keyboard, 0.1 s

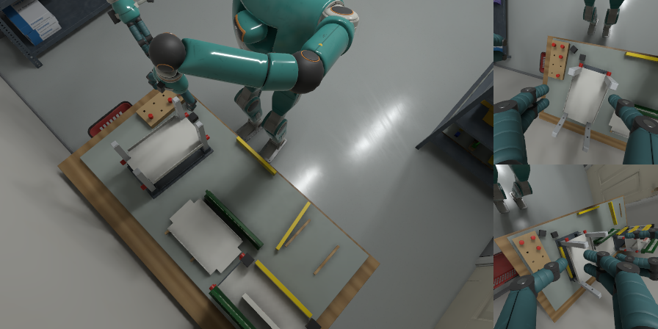R -257 777 621, 40 80 -45, 35 -59 -73, 23, tips 0 -21 145, 12 20 147, -12 20 147. L -185 776 479, -15 97 20, 80 24 -55, 89, tips 0 58 146, 12 -48 147, -12 -48 147. Base. Camera 1092, 1 94 34, 100 -1 0

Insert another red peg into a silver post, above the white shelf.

L> d4 f7 w21 i6 q4 j1 x19 thumb 0 -3 0 index 0 4 0 middle 0 4 0
